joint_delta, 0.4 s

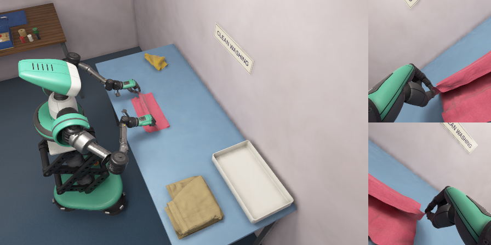R joints 79 58 -93 130 0 -74 92, 531 -143 877, 49 -2 -87, 87 -3 49, 0, tips 10 45 121, 17 50 124, 6 45 63, -10 43 56, -22 42 51. L joints 69 68 -83 129 -1 -59 87, 541 187 875, 50 -2 -87, -87 3 -50, 0, tips 16 -39 123, 17 -53 124, 7 -45 62, -10 -43 56, -22 -42 51. Torso joints 207. Base. Camera 190 -1274 2320, 28 57 -77, 91 -42 2

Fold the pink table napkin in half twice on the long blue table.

R443500466510365479555500t509526487i505474484m500500500r500500500l500500500 L431508479511345492585500t504470484i506527485m500500500r500500500l500500500 B500500500
